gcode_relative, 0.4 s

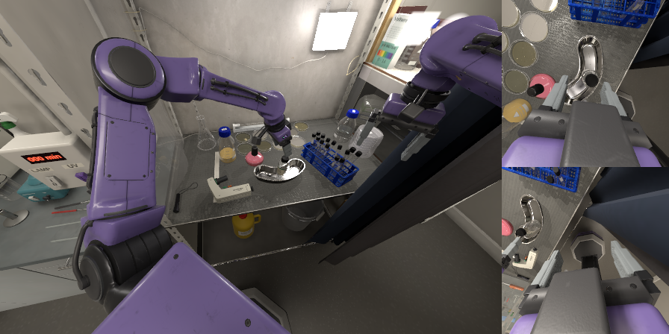R 584 -57 330, 0 0 -100, 0 -100 0, 94. L 601 218 182, 32 -18 -93, -50 -86 0, 63. Camera 115 44 616, 56 37 -74, 56 -83 0

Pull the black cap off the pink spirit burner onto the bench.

T2 G91 G1 X12.8 Y86.3 Z-20.9 A7.3 B11.7 C0.8 S63.4
